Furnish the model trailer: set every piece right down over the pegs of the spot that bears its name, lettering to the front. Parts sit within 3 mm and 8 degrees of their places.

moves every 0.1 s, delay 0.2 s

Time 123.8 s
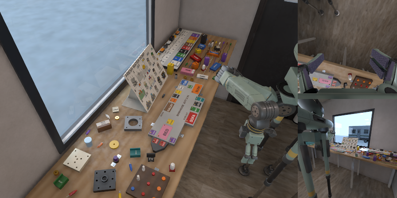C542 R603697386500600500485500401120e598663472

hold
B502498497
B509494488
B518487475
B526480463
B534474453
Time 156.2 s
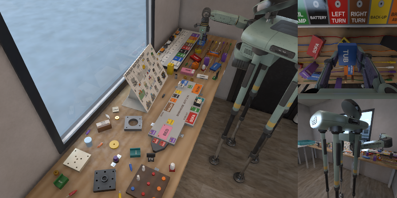C542 R611723675500600501542499591047e695678646

R474500440499475500500
R474501440499474500500
R474500441499473500500
R473500441499472500500
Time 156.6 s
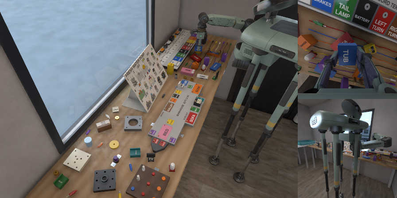C542 R600723649501600501508499600047e689677648

R473501441499472500500
R474501441499473501500
R474500441499474501500
R474500441499474500500
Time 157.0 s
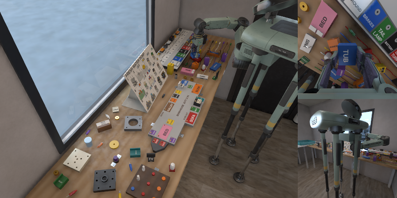C542 R590723623501600501467499594047e673675652

R473500441499475500500
R474501441499476501500
R474501440499478501500
R474503440499480500500
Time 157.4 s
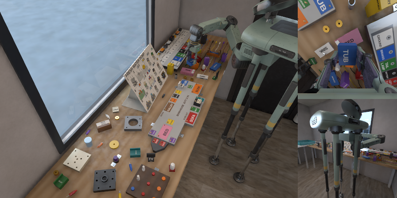C542 R579723598501600501434500575047e650672652

R474507443499483500500
R478514451499487501500
R483520463499491501500
R491524479
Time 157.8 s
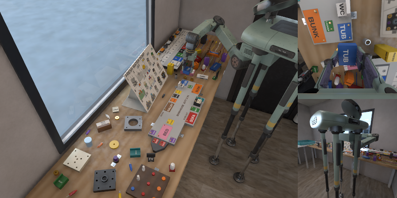C542 R568725572501600501414500552047e623670643

R496524492
R499515500
R500505501500500500500
hold
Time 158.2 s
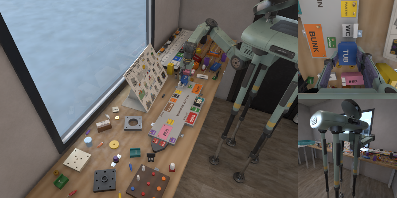C542 R564734561500600500411500545047e611673638

hold
R500500501
R500501501
R500503501e499505501
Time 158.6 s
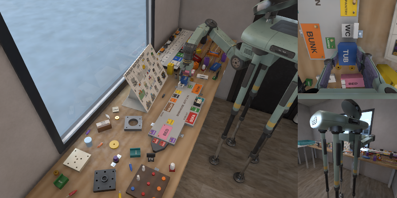C542 R564735561500600500410500545047e611673638

R499504500
R499505500
R500506500
R501506500
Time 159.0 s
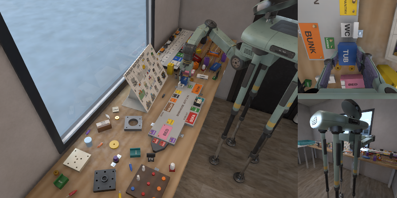C542 R563737562500600500410500545047e611675638

hold
R500501500
hold
hold
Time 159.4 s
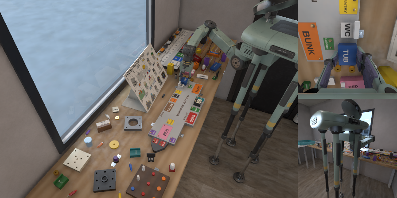C542 R564739562500600500411500545047e611675639

R500500500500500500510
R500500500500500500508
hold
hold
hold
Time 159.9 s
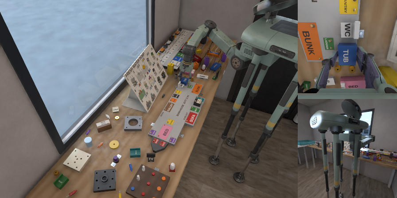C542 R564739562500600500411500545055e611675639

hold
R500487500
R501474503
R506470514500497500500
R512474528500493500500
R518482543500488500500
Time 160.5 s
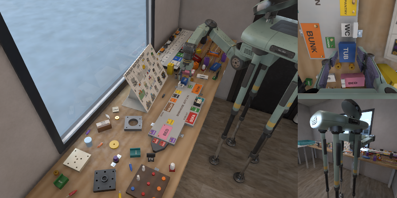C542 R564733562500600500410500545055e612673639

R522489554500484500500
R525494560500480500500
R525497559500478499500e560511518
R525499560501476499500e562503511
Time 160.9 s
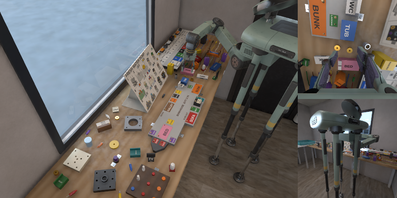C542 R571725580499600500404499529055e629675648

R525499559501475499500e561501506
R526500560501475500500e562498500
R525500559501476500500e556498496
R525501560501476499500e551495492
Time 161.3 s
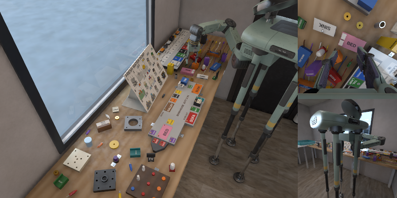C542 R581723605499600499400499494055e656679654

R524503559501478499500e543501492
R523507556501482500500e538501491
R521513550500486500500e530504492
R514517533501492500500
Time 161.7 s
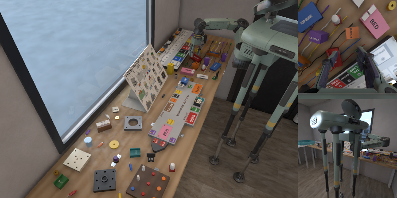C542 R592724631500600500408500461055e679679652

R507520517501496500500
R502513506
hold
hold
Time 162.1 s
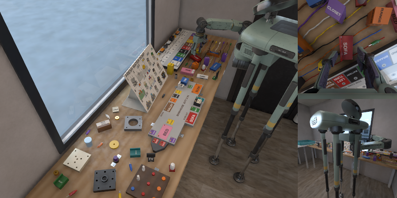C542 R598731646499600500414499448055e688683650

hold
hold
R499513499500500500503
R499525499500499500500
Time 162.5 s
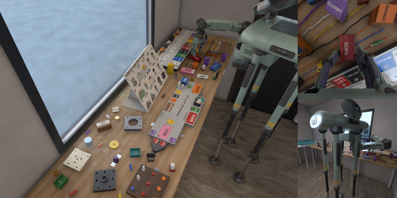C542 R598732647499600500414499448055e688683650

R500527499
R500523500
R500514500
hold
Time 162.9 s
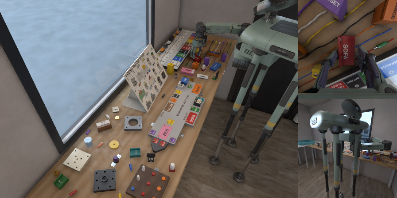C542 R598740647499600500415500447058e688687650

hold
R500500500500500500481
hold
hold
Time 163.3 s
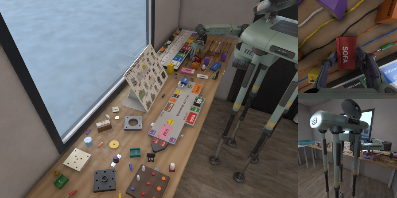C542 R598744647499600500415499447058e688689651

hold
hold
hold
hold
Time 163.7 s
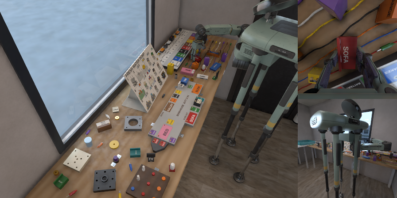C542 R598744647499600500415500447047e688689651

hold
R500487500
R500472499
R500463497
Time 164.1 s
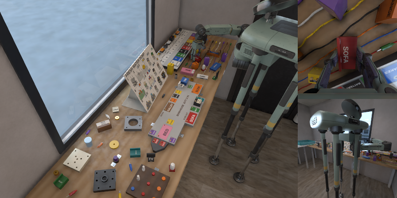C542 R598743647500600500415500447047e688689651

R498460491500501500500
R495469474500503499500
R491479456500505499500
R488488444500507500500
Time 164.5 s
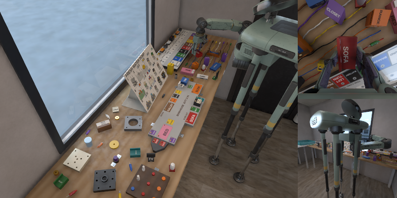C542 R597728644499600500414499449047e688682650

R487494439499508500500
R487498438499509500500
R487500437499510500500
R486500435499511500500e454489503
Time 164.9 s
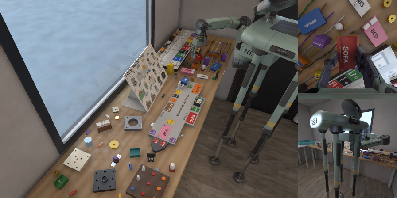C542 R593723619500600501409500458047e679673650

R486500435499512500500e443502506
R486501436499512500500e437504502
R486500437499513501500e435500495
R487500437499513501500e432500488
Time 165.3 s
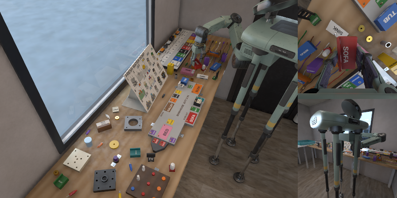C542 R587723592500600501404501474047e659667650

R487500437499513500500e428504482
R486501436499513500500e428502474
R486500437499513500500e431503467
R486500436499514501500e434504460
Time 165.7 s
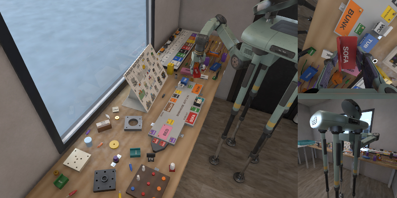C542 R582723564500600501400500493047e629667645

R486501436499514501500e439504454
R486500435499513500500e445503449
R486500435499513500500e450506446
R486500436499512501500e459501444
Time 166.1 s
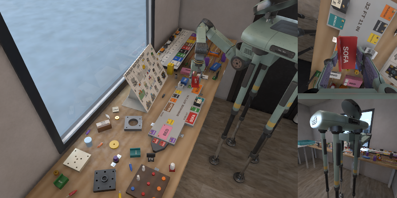C542 R577723537500600501401500513047e601668627

R486500436499511501500e467497442
R486501436499511501500e469507440
R486502437499510501500e474510440
R486504436499509500500e481505439
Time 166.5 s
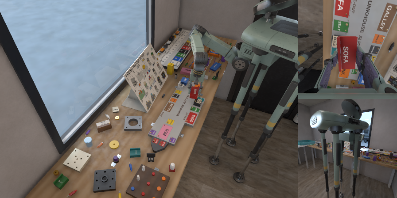C542 R572723510501600501405500530047e582668602

R486507438499508501500e487503440
R488514447499507501500
R489522458499505501500
R493526477
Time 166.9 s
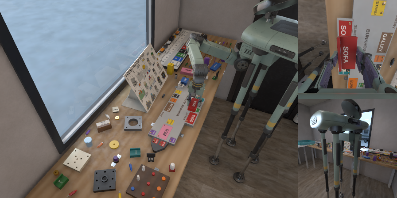C542 R566725483501600500409501542047e574670575

R497525492
R499515500
R499506501
hold
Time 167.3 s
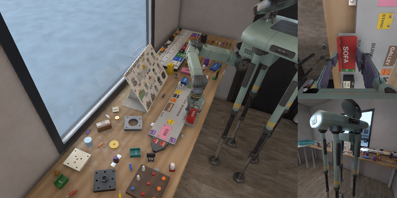C542 R565735474500600500411500545047e572675564

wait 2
R499501501
R499503501
R499505501
R500506500
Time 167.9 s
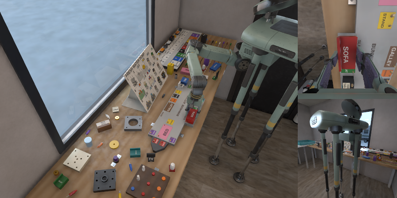C542 R564736474500600500411500545047e572676565

R500505500
R500505500
R500504500
hold
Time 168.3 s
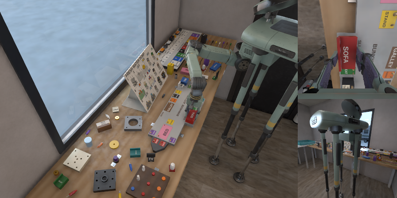C542 R564738475500600500411500545047e571677565

hold
R499501500500500500510
R499501500500500500508
hold
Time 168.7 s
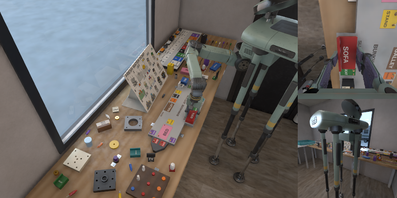C542 R564739475500600500411500545047e571677565

R500500500
hold
hold
R500487500
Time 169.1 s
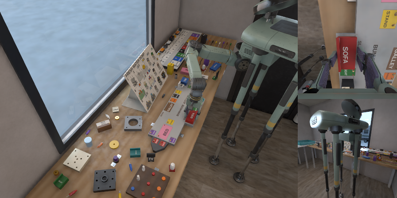C542 R564739475500600500411500545055e571677565

R501474502
R503468510500499500500
R505470521500498500496
R507477537500495500500
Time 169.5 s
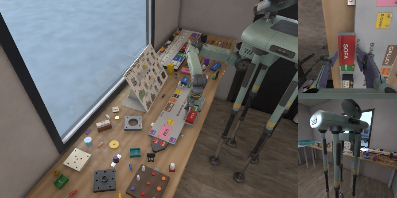C542 R565732475500600500410500544055e572675565

R510484552500492500500
R513491561500490499500
R513495562501489499500
R513498561501488499500
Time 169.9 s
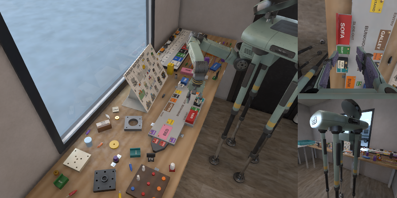C542 R568723493499600499407500536051e575669580

R513499563501487499500e522513558
R513499562501486499500e525517556
R513499563501485499500
R513499562501485499500e538511553
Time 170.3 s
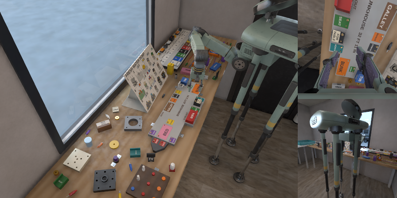C542 R573721520500600499402500519051e583672606

R513499562501485499500e547505552
R514498563501484499500e557497549
R513498562501484499500e561499545
R513498563501485500500e567498539
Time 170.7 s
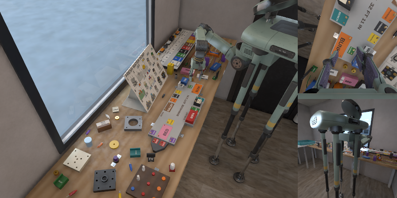C542 R578721547500600499400500496051e599677630

R513499562500485499500e572495532
R513499562500486499500e571498524
R513499563501487500500e571500518
R513500562501488500500e567498509
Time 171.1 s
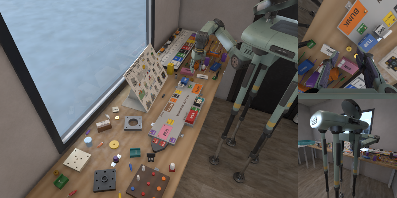C542 R584720574500600499404500474051e628676648

R513502561501489499500e564497504
R512507557501491499500e553503501
R510513552501493500500e546503498
R507518535501496500500e532499496
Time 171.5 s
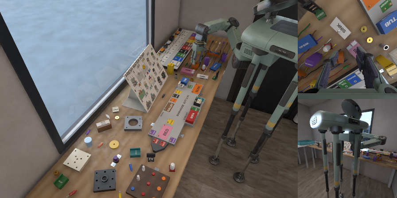C542 R589720600500600499409500458051e657677653

R503518517501498500500e516500498
R501512506e505500499
R500504501
hold
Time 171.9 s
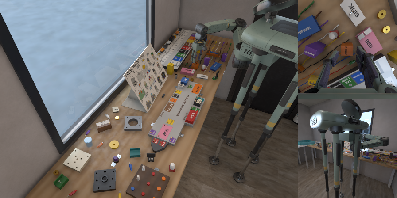C542 R592727613500600500412500452051e672678653

hold
R499512501
R499524501
R500527500
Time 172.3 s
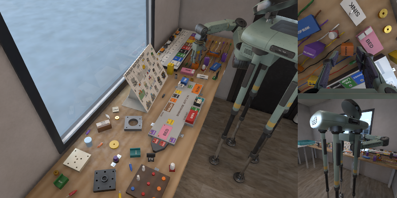C542 R592728613500600500412500453051e672678653

R500523500
R500513500
hold
R500500500
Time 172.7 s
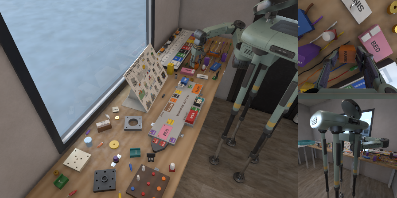C542 R592739614500600500412501453051e672682654

R500500500500499500482
hold
hold
hold
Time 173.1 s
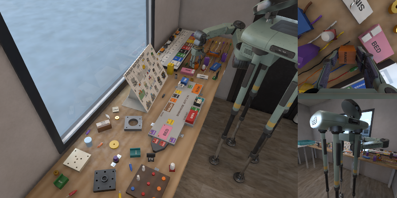C542 R591739614500600500412500452049e672683654

hold
hold
hold
R500500500500500500490
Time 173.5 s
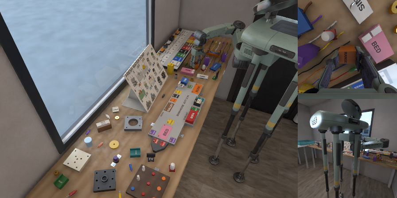C542 R591739614500600500412500452041e672683654

hold
hold
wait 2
R500485500
R500471500
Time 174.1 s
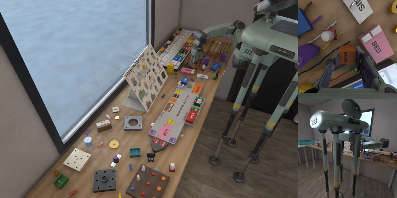C542 R591739614500600500412500452041e672683654

R498461496500501500500
R495461490500502500500
R485469473500505500500
R476480456500509500500
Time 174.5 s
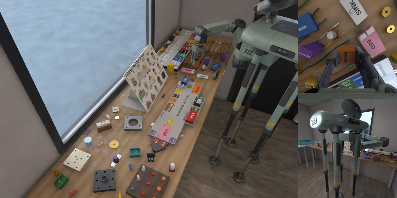C542 R591729613500600500412500452041e672678653

R470489446500513500500e443473491
R468495442499515500500e434488491
R467498440499517500500e426500489
R467500441499519501500e427504484
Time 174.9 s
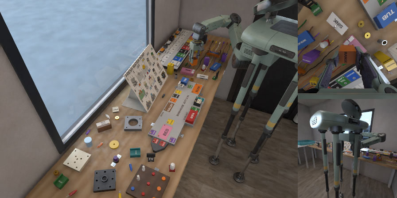C542 R582719597500600501407501464041e655666650

R468501441500520501500e432501477
R468501440500521501500e432504470
R468500441500521501500e439501465
R468500441499520501500e442505460
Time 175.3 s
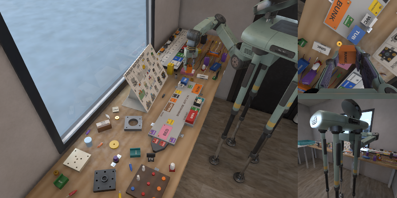C542 R569718571501600500400501490041e623666642

R468501441499519501500e448504456
R467503441499519501500e455498451
R467503441499517501500e456506449
R469507443500515501500e459513448
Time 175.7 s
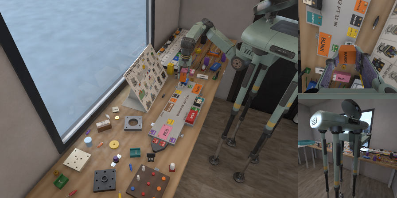C542 R555718545501600500402501520041e598667624

R472515450500512501500e469513454
R477521459499508501500
R486526477499504501500
R494527492
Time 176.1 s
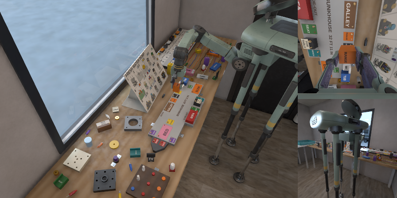C542 R543721521501600501409501541041e581670601

R499518500
hold
hold
hold
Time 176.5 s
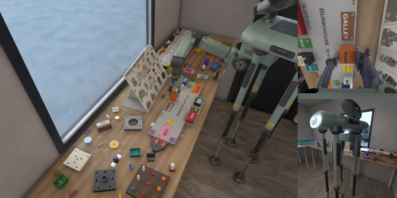C542 R539731514500600500411500545041e578674596

hold
R499502501
R499504502
R500505502
R500505500
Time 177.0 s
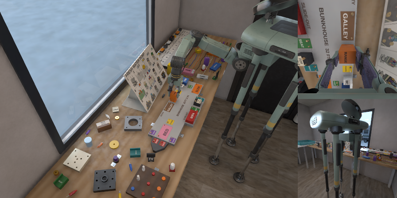C542 R539731514500600500410500545041e578675596

R500506499
R500506500
hold
hold
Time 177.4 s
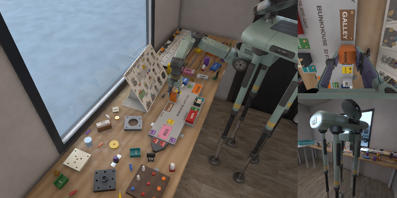C542 R539733515500600500410500545041e577676597

hold
R500501500500501500510
R500501500500501500508
R500500500
